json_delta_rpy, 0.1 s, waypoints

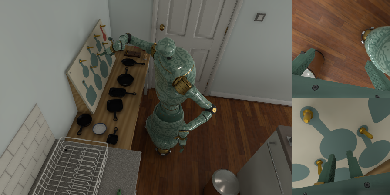R 545 -361 1142, 64 -48 -60, -73 -63 -28, 25. L 159 457 696, 2 -1 -100, -24 -97 0, 110. Base. Camera 807 1139 2218, -29 -61 -73, -92 38 4

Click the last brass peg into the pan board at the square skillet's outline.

{"right": {"position": {"x": -49.1, "y": -58.8, "z": -33.0}, "rotation": {"roll": 5.9, "pitch": 7.7, "yaw": -2.9}}, "left": {"position": {"x": 0.1, "y": 0.1, "z": -0.1}, "rotation": {"roll": 0.1, "pitch": 0.0, "yaw": 0.0}}}
